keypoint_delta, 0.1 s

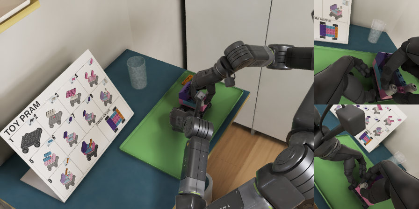R 80 934 917, -4 100 -3, -98 -3 19, 9, tips 15 33 124, 24 57 125, 6 57 124, -10 43 56, -22 42 51. L 34 993 914, 36 64 68, 92 -11 -39, 44, tips 16 -17 124, 24 -76 125, 7 -77 125, -10 -40 66, -21 -39 59. Base. Camera 1034, -6 71 70, 100 8 0

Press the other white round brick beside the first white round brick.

R500501500504500500495500502t500498500i499502500m500502500r500499500l501500500 L500503500504501497495501500t493500499i500500500r500500499l500500500 B500500500
